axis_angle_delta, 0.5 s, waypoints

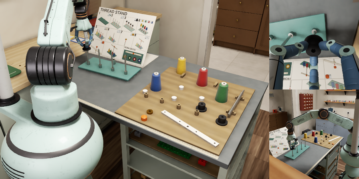R 531 396 143, 1 -2 -100, 56 83 -1, 24, tips 0 -21 146, 17 9 146, -17 9 146. Base. Camera -457 -629 707, 69 49 -53, 57 -82 -2

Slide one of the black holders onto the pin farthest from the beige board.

position: 0.0 0.0 -0.7; gripper: 0.9; thumb: 0.0 1.2 -0.5; index: -1.3 -0.9 -0.7; middle: 1.4 -0.8 -0.7
